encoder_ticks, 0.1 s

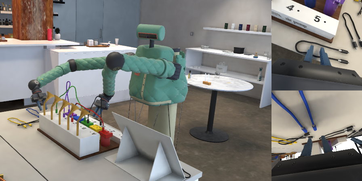R joints 72 60 -84 88 -54 64 -78, 813 -353 64, -2 71 -71, -100 -2 0, 32. L joints 103 2 -128 130 -131 87 -32, 531 -79 37, 65 12 -75, 18 -98 0, 23. Torso joints 611. Base. Camera 1754 1642 780, -66 -71 -25, -74 67 6
2864,2734,1098,3049,1429,2777,1161,32,3224,2070,595,3527,557,3043,1688,23,611,0,0,2048

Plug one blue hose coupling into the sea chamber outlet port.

2848,2726,1095,3041,1421,2762,1157,32,3224,2070,595,3527,557,3043,1688,23,611,0,0,2048
